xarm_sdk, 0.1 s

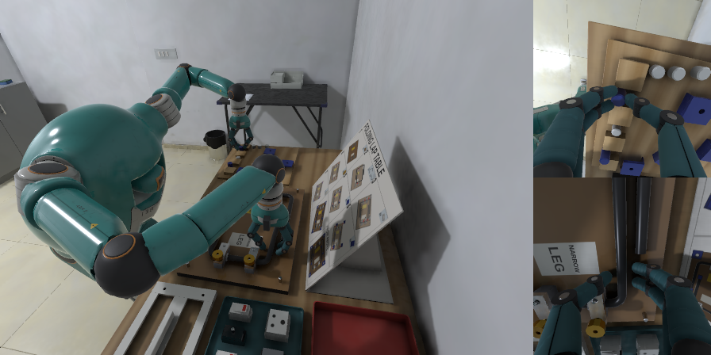R 549 -124 34, 0 1 -100, 100 0 0, 27, tips 0 -23 145, 12 22 147, -12 21 146. L 317 424 38, -1 0 -100, 99 12 0, 11, tips 0 12 144, 12 -14 146, -12 -18 146. Base. Camera 647 -591 563, -18 82 -55, 98 19 -4
right.set_servo_cartesian([548.7, -123.9, 33.6, 179.9, -0.8, 90.0])
right.set_gripper_position(185)
right.move_thumb(0.0, -22.9, 145.4)
right.move_index(11.5, 21.8, 146.8)
right.move_middle(-11.5, 21.5, 146.1)
left.set_servo_cartesian([317.4, 424.0, 37.5, -179.7, -0.3, 96.9])
left.set_gripper_position(74)
left.move_thumb(0.0, 11.9, 144.5)
left.move_index(11.5, -14.3, 146.3)
left.move_middle(-11.5, -18.0, 146.4)
base.move(0.0, 0.0, 0.0)

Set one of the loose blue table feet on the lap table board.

right.set_servo_cartesian([548.7, -124.0, 34.0, 179.9, -0.8, 90.0])
right.set_gripper_position(184)
right.move_thumb(0.0, -23.6, 145.3)
right.move_index(11.5, 21.6, 146.9)
right.move_middle(-11.5, 21.6, 146.1)
left.set_servo_cartesian([317.9, 424.1, 37.4, -179.8, -0.3, 97.0])
left.set_gripper_position(0)
left.move_thumb(0.0, 7.9, 143.5)
left.move_index(11.5, -8.4, 144.4)
left.move_middle(-11.5, -11.2, 144.4)
base.move(0.1, 0.0, 0.0)
